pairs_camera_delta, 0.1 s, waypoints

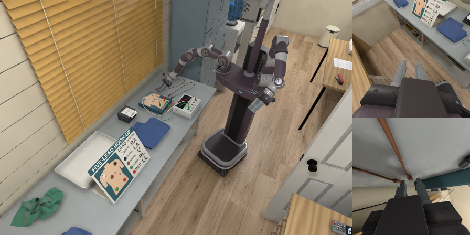R -157 -278 2324, -70 69 17, 48 64 -60, 28. L 478 -53 1496, -66 71 22, -26 -50 82, 28. Base. Camera 2253, 4 -71 -70

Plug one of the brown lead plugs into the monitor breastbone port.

R: position x=-2 y=+5 z=+3 rotation rx=+0.0 ry=+0.0 rz=+0.1 | L: position x=+0 y=+1 z=+0 rotation rx=+0.0 ry=+0.2 rz=+0.0 | base forward=+0 left=+0 turn_left=+0.1
